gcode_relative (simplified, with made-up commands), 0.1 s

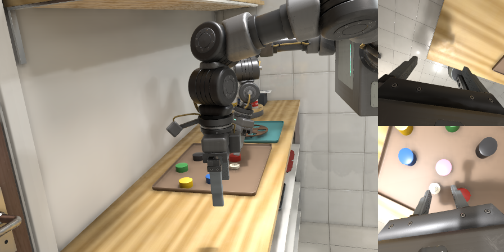R 503 7 68, 30 16 -94, 49 -87 0, 49. L 480 541 180, 0 0 -100, 0 -100 0, 110. Base. Camera 382 1220 504, 21 -94 -27, -98 -19 -10

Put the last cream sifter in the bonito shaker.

T1 G91 G1 X-0.3 Y5.7 Z-5.0 A0.1 B-0.2 C0.2 S48.8
